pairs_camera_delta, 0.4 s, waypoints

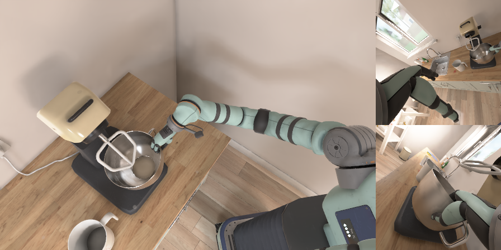R -98 86 888, -17 53 83, -83 38 -42, 0, tips 13 37 103, 17 48 103, 4 45 105. L 205 171 322, -3 45 89, 99 -13 10, 81, tips 13 10 103, 18 -89 104, 3 -89 105. Camera 1007, 3 -45 -89

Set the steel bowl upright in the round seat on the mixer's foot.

R: position x=-40 y=+17 z=-9 rotation rx=-0.1 ry=-1.9 rz=-1.3 thumb thumb_x=+4 thumb_y=+29 thumb_z=-17 index index_x=+0 index_y=-3 index_z=-1 middle middle_x=+1 middle_y=-17 middle_z=-11 | L: position x=+1 y=+0 z=+0 rotation rx=+0.1 ry=-0.1 rz=+0.0
